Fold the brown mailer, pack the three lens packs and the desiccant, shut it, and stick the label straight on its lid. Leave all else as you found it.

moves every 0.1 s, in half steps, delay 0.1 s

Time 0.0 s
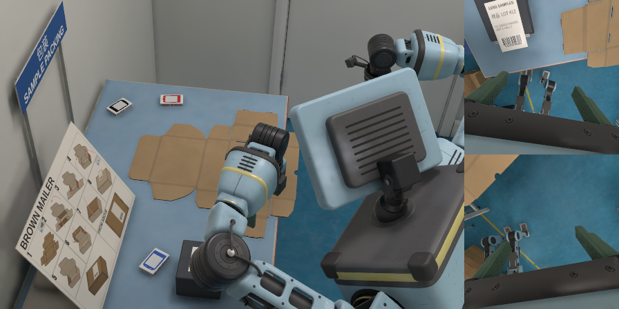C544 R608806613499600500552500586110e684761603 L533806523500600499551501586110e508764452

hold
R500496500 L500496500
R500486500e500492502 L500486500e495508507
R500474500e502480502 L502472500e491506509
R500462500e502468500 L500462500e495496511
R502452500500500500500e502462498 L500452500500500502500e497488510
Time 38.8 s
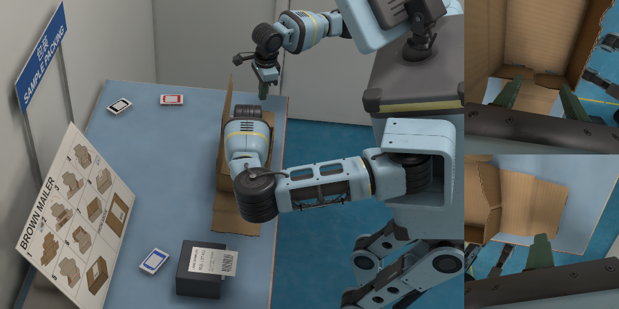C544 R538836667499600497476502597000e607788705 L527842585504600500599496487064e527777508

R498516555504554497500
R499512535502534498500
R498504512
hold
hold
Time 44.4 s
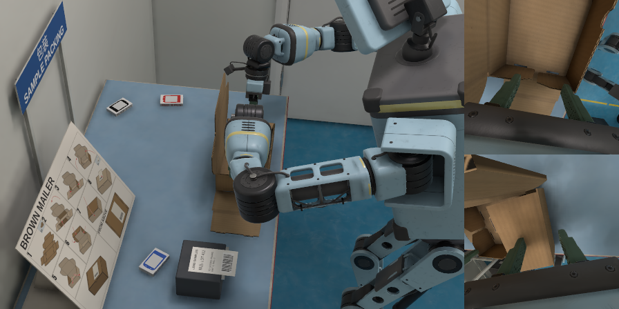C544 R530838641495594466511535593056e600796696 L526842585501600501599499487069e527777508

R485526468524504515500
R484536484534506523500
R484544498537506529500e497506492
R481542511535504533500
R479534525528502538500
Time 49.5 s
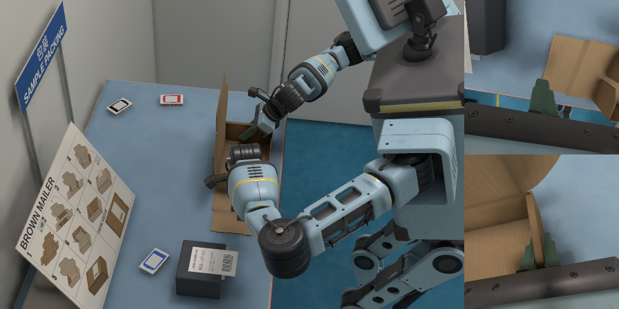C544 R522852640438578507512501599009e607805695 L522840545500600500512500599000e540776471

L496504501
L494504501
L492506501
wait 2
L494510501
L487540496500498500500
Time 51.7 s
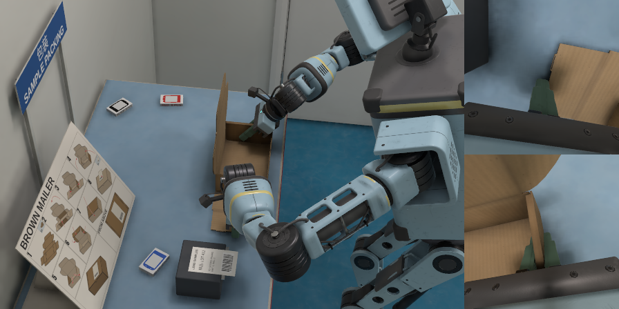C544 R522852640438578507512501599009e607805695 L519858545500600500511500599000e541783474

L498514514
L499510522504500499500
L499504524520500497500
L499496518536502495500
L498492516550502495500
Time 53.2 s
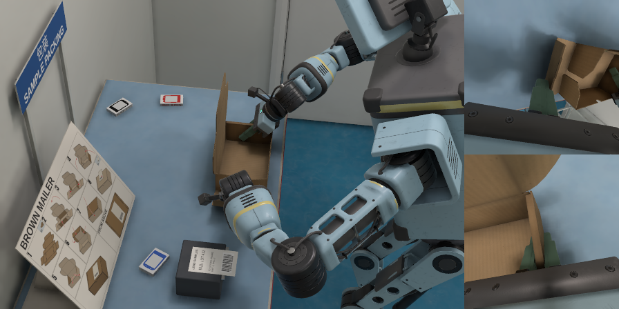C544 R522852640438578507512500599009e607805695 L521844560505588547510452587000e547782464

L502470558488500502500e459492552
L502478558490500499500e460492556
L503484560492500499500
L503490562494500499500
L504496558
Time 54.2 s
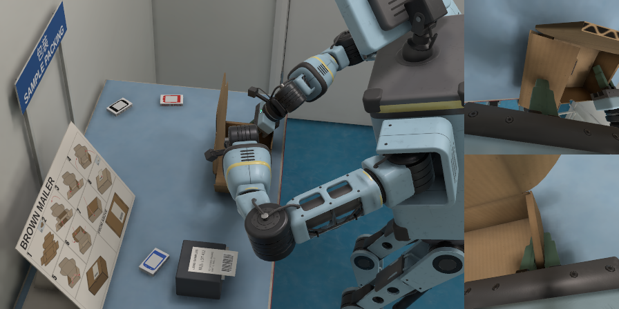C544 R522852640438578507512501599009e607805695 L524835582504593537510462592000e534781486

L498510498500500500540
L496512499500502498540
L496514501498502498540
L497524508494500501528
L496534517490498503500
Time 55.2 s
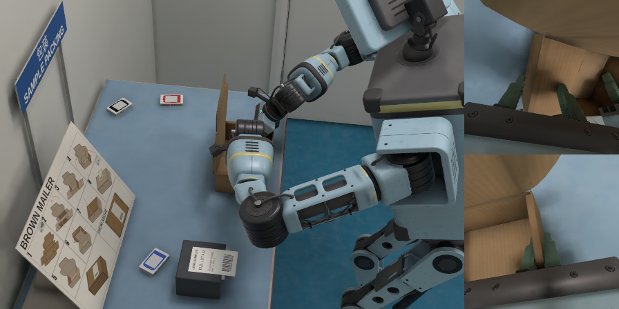C544 R522852640438578507512501599009e607805695 L524844589494597525511476596055e531784499

L479542493473494540500
L475534481482496545500
L474526475488498544500
L481516482494498527500
hold
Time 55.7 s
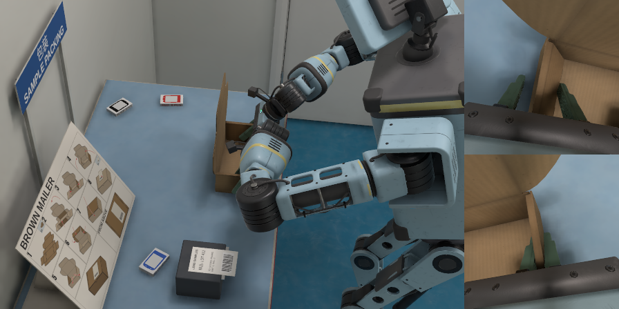C544 R522852640438578507512501599009e607805695 L519852586457590506511499599056e530786509

L494504501500500502500
L496504501500500500500
hold
L496504501500500500460
L494502501501500504460
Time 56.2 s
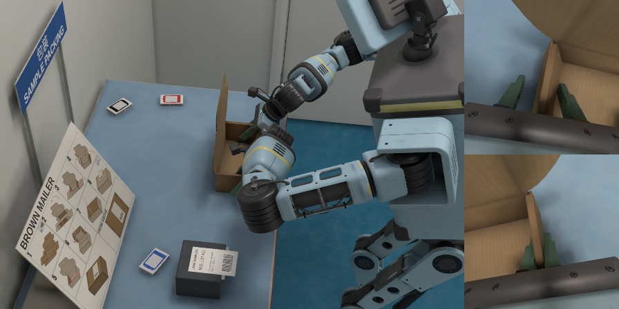C544 R522852640438578507512501599009e607805695 L518853586453588505511500599056e530787509

L492500499499500510460
L489500495498500514472e497496505
L486500490498498514500
R495536507503500506500 L485500494498498514500
L486500498498500516500
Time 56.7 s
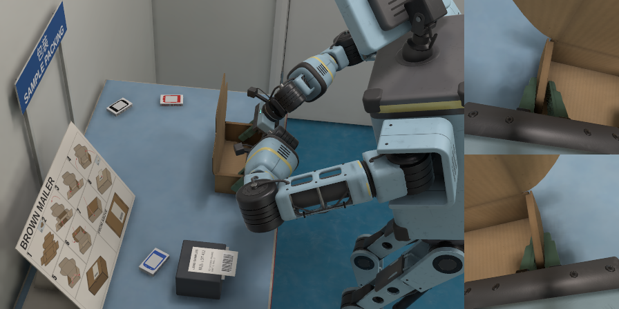C544 R522852640438578507512501599009e607805695 L518852586446584507511498599014e530787509

L486502502498500516497
L486502502500500514500
L486512502501500510500
L488522502
L490530501
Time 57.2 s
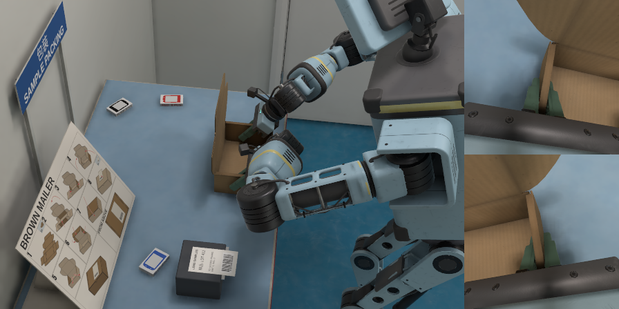C544 R522852640438578507512501599009e607805694 L517851585437578507511500599009e530788510

L490540501
L490546501
L492550501
L492548501500500502505
L490546501500500502492e505516507
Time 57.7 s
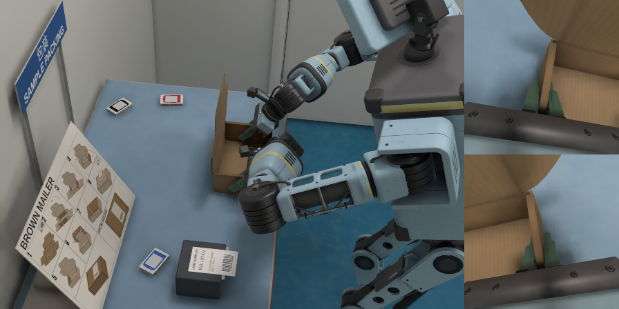C544 R522852640438578507512500599010e607805694 L517853585437577507511500599010e531789511

L490546501500500502504
hold
R492506503500500498500 L492506503500500498500
hold
hold
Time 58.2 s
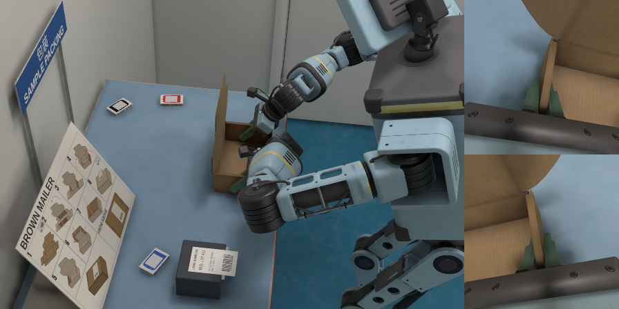C544 R522853640440580507513501599010e606805694 L517853585439579507511500599009e531789511

R498506500501500504500
hold
hold
L498512500
L498518500
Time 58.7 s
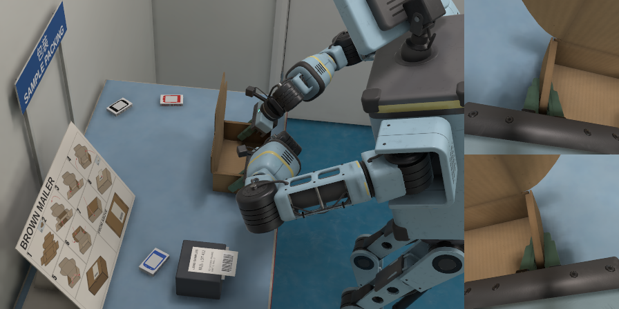C544 R521852641439579507513501599009e606805694 L516853586438578507511500599009e531789511

L498526500
L498534500
L498538500
hold
hold
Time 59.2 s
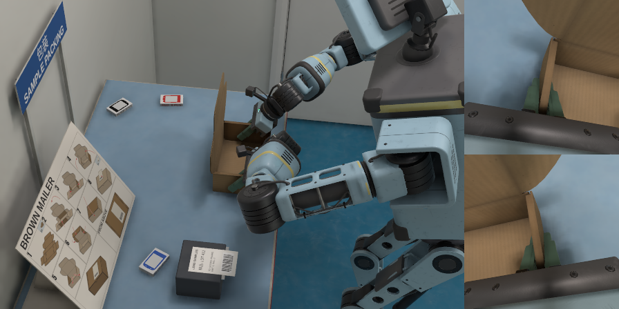C544 R521852641439579507513501599009e606805694 L516854586439579507511500599009e531789511

R500508498500498502535 L500538498501500504536
hold
hold
L498534498
hold
R500508500500500500500
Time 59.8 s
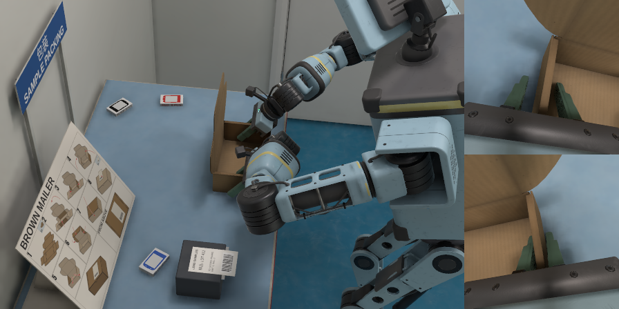C544 R521852641439579507512501599023e606805694 L516854586441580508511499599045e531789510

hold
hold
R500498500 L495520497497500508500
R498472498499498496500 L497490496497498505500e497488505
R498444500501498490500 L497458494498498500500e492470497
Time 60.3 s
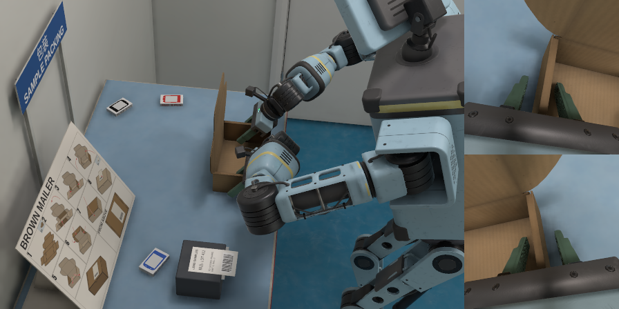C544 R521852641440579507512501599044e606805695 L516854586442581508512499599045e531789510

R507430507500498484500 L503428493499500494500e488458488
R526440514499500478500 L518426481498500484500e490458475
R542446524498500470500 L536434467498500472500e495460462
R553448531497500464500 L548440457497500464500e499460452
R557450534497500462500 L554444452496500460500
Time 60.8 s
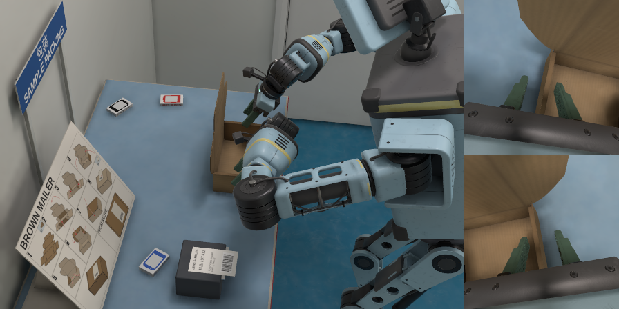C544 R526836644454589505511500599044e603795699 L520838582453588505511500599045e528779504

R551454529495500466500 L550450456497500462500
R531476516497500478500 L531474473497500476500
R509496505
hold
hold
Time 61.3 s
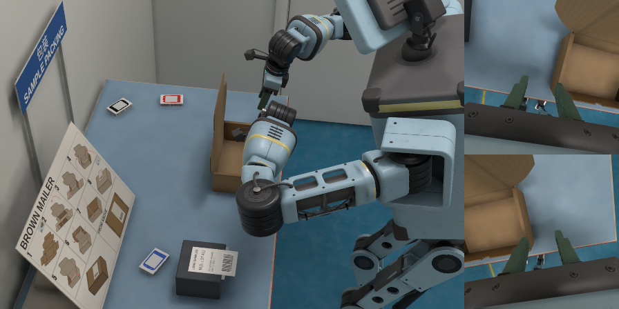C544 R536826649475597502510500599044e603788702 L529828573475597503511500599045e529773496

hold
hold
R502502500 L502500500
L504500499
R502502502
L502502500
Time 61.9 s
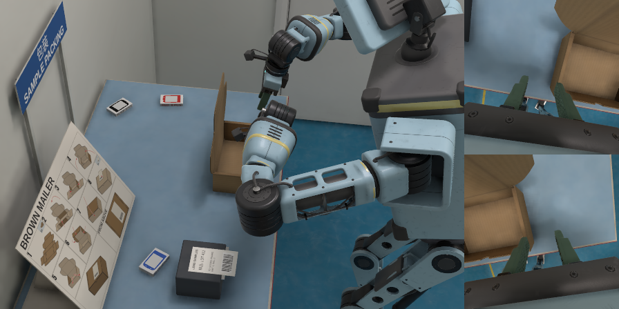C544 R536827649475597502510500599044e603788702 L529828573475597502511500599045e529773496

hold
hold
R492502529500502498500 L463506469502482498529
R485500561499502494500 L426508438503462495500
R480498574499502492500 L411510426503454493500e521494436
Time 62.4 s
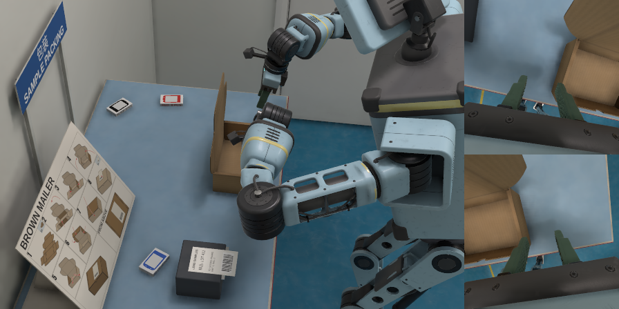C544 R535827654476597503511500599044e604787703 L524829569476597501502500600056e530773493

R480500572501500494500 L411510426503454493500e519492449
R478500570501500494500 L411510426503454493500e518494457
R471500567499502494500 L413510428505456493500e515498465
R462500560499502496500 L413508428503456493500e512498474
R457504555499500496500 L413510428503454493500e508500485
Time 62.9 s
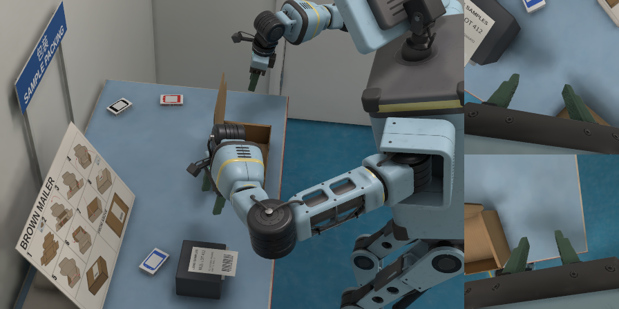C544 R529826673482598502512500599044e607784706 L500831549483599495460498592074e534772480

R449502552 L413508426503454493500e505498491
R444506548501500496500 L413510426503456495500
R442504545 L413508428503456495500
R443502541500500498500 L415514431503458493500
R465502525 L433532445501466496500
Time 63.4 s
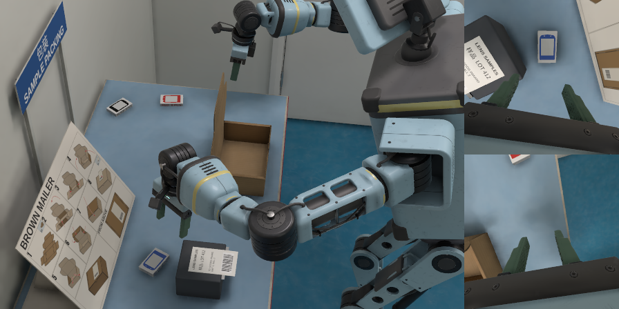C544 R515827686486599502512500599044e599781702 L476834529493599493425499566074e535772479

R489502508 L454548462502476498500
L477536481500488500500
hold
R500500500
hold
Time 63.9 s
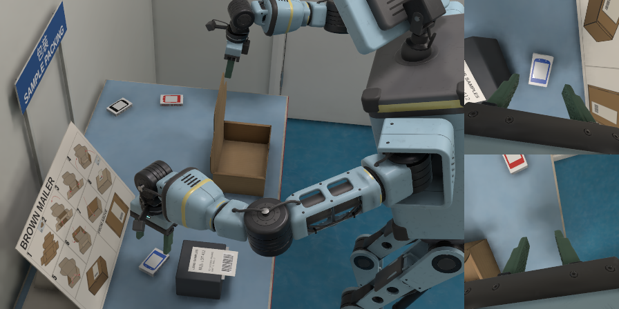C544 R512827688486599501512500599044e596781700 L467841523495600493416500554074e533775484

hold
hold
hold
R498498498
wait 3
L500530498500496500500
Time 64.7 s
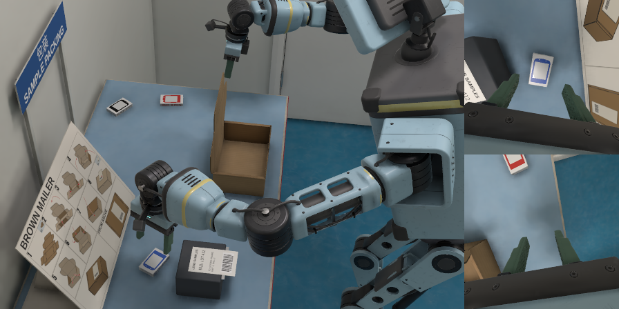C544 R511827688486599501512500599044e595781700 L467841523495600493416500554074e533775484

L499560494e499520510
L499568494500496500500
L498552498
L500544500
L500536498
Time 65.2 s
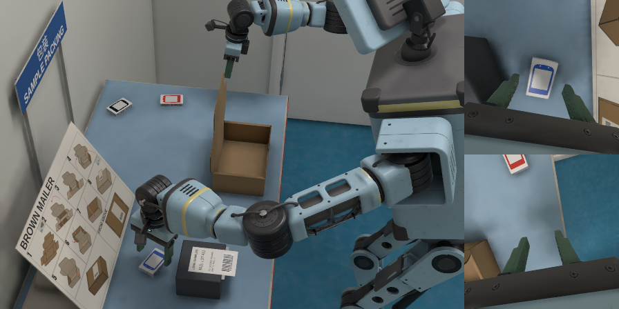C544 R511827688486599501512500599044e595781700 L467853522496600493415500552074e533780486

L500522500
hold
hold
L500500500
L500502500500500500469
hold
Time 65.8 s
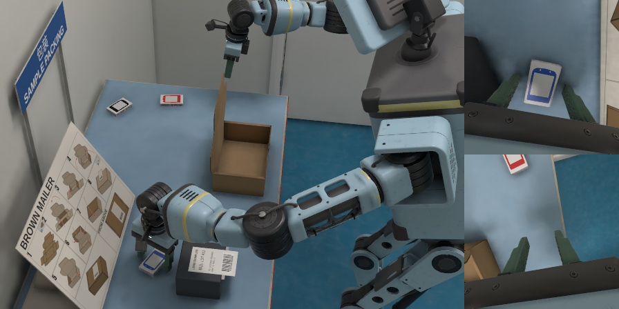C544 R511827688486599501512500599044e595781700 L467858522495600492415500552074e534782488

L500500500
hold
L500494500500500500496
L500468500
L500438500
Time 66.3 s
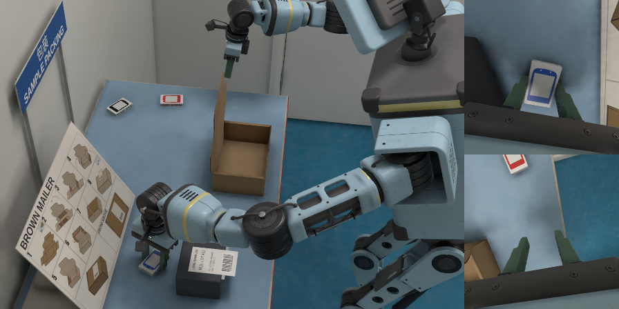C544 R511827688486599501512500599044e595781700 L467858522495600492415500552045e534782488

L500422500
L502422500e498462484
L500424500e496462486
L500430500e497468490
L502458500
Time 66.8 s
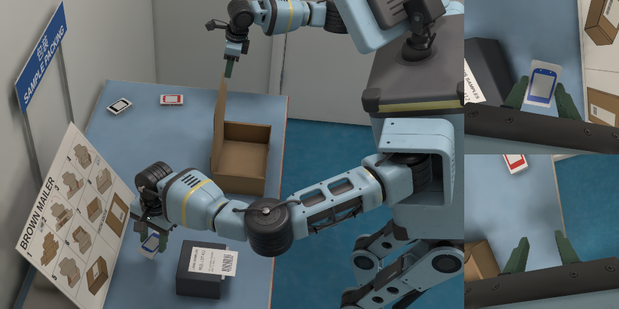C544 R511827688486599501512500599044e595781700 L467839522495600492415500552045e533774483

L500482500
hold
hold
L536500527500514500500
L575500556500528500500
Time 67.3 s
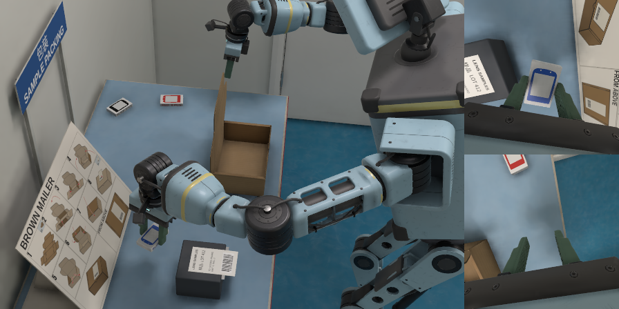C544 R511827688486599501512500599044e595781700 L467833521495600492415500552045e533771482

L592500565500534500500
L592500565500532498500
L590500566500532498500e503498493
L590502566500534498500
L590500566500534500500
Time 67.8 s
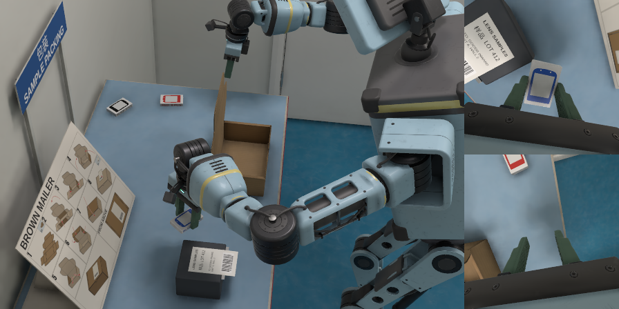C544 R511827688486599501512500599044e595781700 L490833538493600494433500574045e536772477

L591500568500534500500
L591500568500532498500
L589502568500532498500e486506532
L575500572500532500500e480504545
L556500579500534500500e476506560
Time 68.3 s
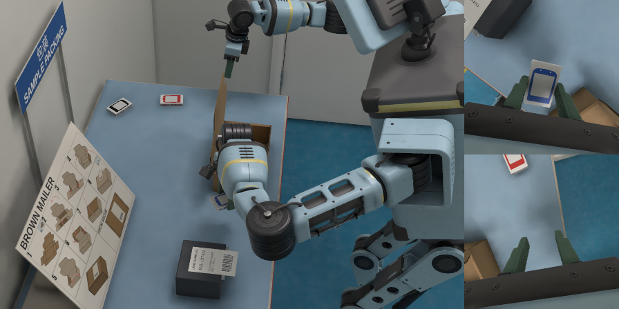C544 R511827688486599501512500599044e595781700 L515833555492600496459500591045e534774482

L533502590500534498500e475510576
L512498599500532500500e475504591
L499500605500532500500e478502598
L489500609500534500500e484500601
L485500609502532500500e492498600
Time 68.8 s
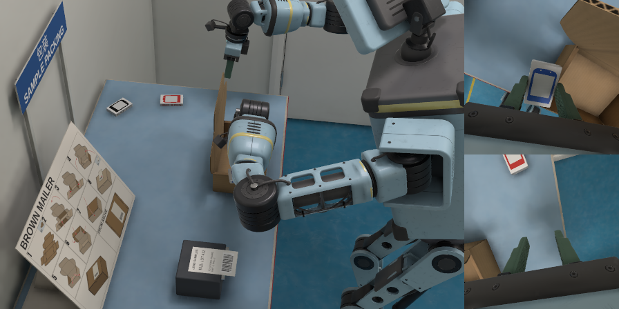C544 R511828688486599501512500599044e595781700 L523833580491600498489501599045e528776504

L486508601502530500500
L490538570500522502500
L495568535500512502500
L497590510
L496594501
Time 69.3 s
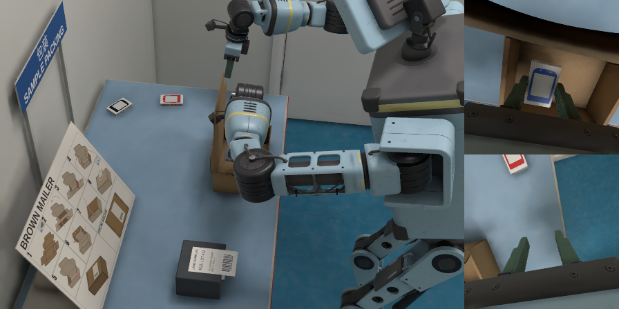C544 R511828688486599501512500599044e595781700 L521841602491600500512501599045e528779525

L498574498e511532505
L500546500e507516503
L500520500
hold
hold
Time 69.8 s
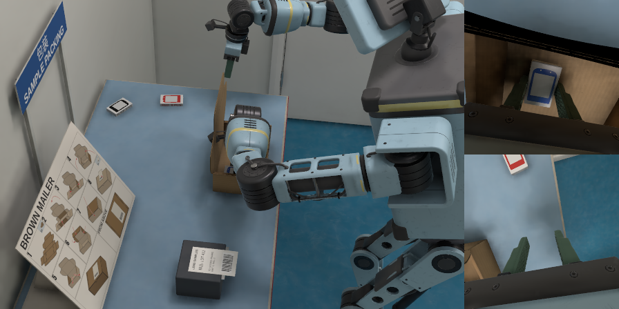C544 R511827688486599501512500599044e595781700 L520857602491600501512500599045e531787527

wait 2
L500498500500500500523
hold
L500494500
L500484500
L500446500
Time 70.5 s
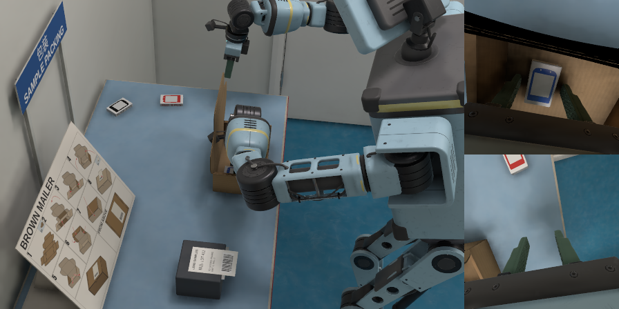C544 R511827688486599501512500599044e595781700 L520857602491600501512500599068e531787526

L502410500
L501398494e484448486
L501410480e484450476
L500442445500500502500
L501474411
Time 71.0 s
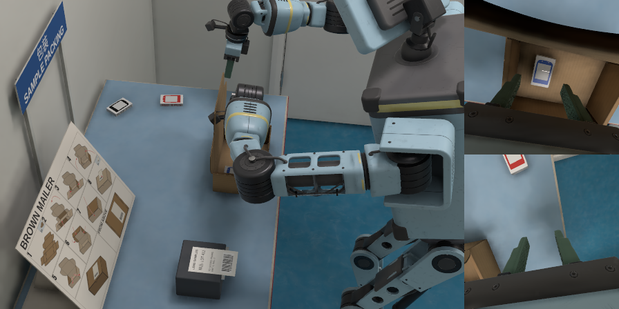C544 R511827688486599501512500599044e595781700 L520836600491600501512500599068e527777523

L500494389500500502500
L500498385501500504500
L500498389e521488390
L495498394498500502500e528482397
L476498406499500504500
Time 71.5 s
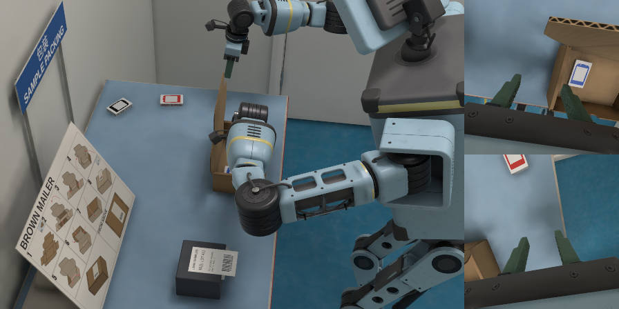C544 R511827688486599501512500599044e595781700 L520832573488599502512499599068e529774495

L457498423499500504500
L433502445501500504500
L414500462501498504500
L397498474501498506500
L390498481499500506500e490490516
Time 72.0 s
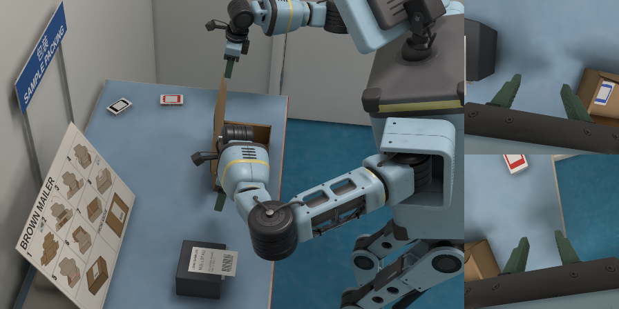C544 R511827688486599501512500599044e595781700 L506832554484599502512500599068e535772479

L387500484499500506500e485490524
L395498485501500506500
L434498491
hold
L498500502
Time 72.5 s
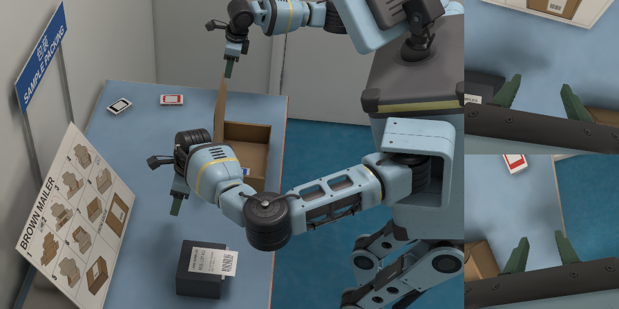C544 R511827688486599501512500599044e595781700 L479832550480598503512500599068e532770484

hold
hold
R497500496 L503500495 B501500499
R497500490 L504500487500498500500 B502500496
R494500485502498500500 L507500481500496500500 B502499493
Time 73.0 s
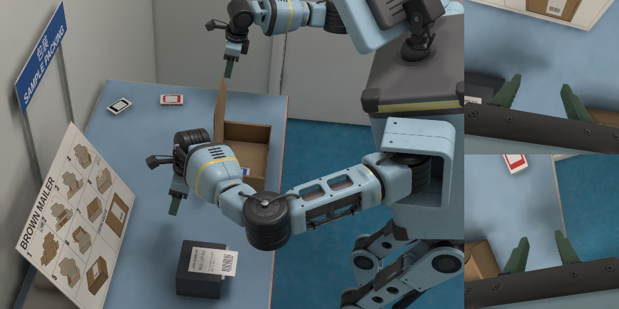C544 R511827688486599501512500599044e595781700 L479832550480598503512500599068e532770484

R491500477502496500500 L511502476500496500500 B503499491
R488500473500494500500e486494488 L514500468500496500500 B505499488
R485500468498494500500e484494486 L515500462500494500500 B506498485
R482500462500494500500 L516502455500492500500 B506498483
R484504460500492498500 L519502453500492500500 B507498482
